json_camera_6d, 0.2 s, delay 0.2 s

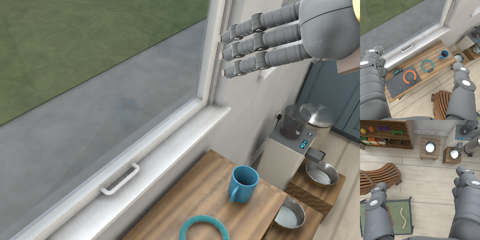R 955 1 696, -44 49 75, 48 -57 66, 126, tips 0 -75 145, 23 74 147, 0 74 147, -23 74 147. L 134 -90 441, -35 12 93, 93 -5 36, 126, tips 0 76 145, 23 -74 147, 0 -74 147, -23 -74 147. Camera 1716, 8 -75 -66
{"right": {"position": [0.955, 0.001, 0.696], "rotation": [-0.756, -0.654, -0.015, 0.482, -0.572, 0.663], "gripper": 0.126, "thumb": [0.000, -0.075, 0.145], "index": [0.023, 0.074, 0.147], "middle": [0.000, 0.074, 0.147], "ring": [-0.023, 0.074, 0.147]}, "left": {"position": [0.134, -0.090, 0.441], "rotation": [-0.091, -0.992, 0.092, 0.931, -0.052, 0.361], "gripper": 0.126, "thumb": [0.000, 0.076, 0.145], "index": [0.023, -0.074, 0.147], "middle": [0.000, -0.074, 0.147], "ring": [-0.023, -0.074, 0.147]}}

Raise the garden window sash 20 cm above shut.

{"right": {"position": [0.954, 0.007, 0.701], "rotation": [-0.756, -0.654, -0.015, 0.482, -0.572, 0.663], "gripper": 0.126, "thumb": [0.000, -0.075, 0.145], "index": [0.023, 0.074, 0.147], "middle": [0.000, 0.074, 0.147], "ring": [-0.023, 0.074, 0.147]}, "left": {"position": [0.134, -0.084, 0.447], "rotation": [-0.091, -0.992, 0.092, 0.931, -0.052, 0.361], "gripper": 0.126, "thumb": [0.000, 0.076, 0.145], "index": [0.023, -0.074, 0.147], "middle": [0.000, -0.074, 0.147], "ring": [-0.023, -0.074, 0.147]}}
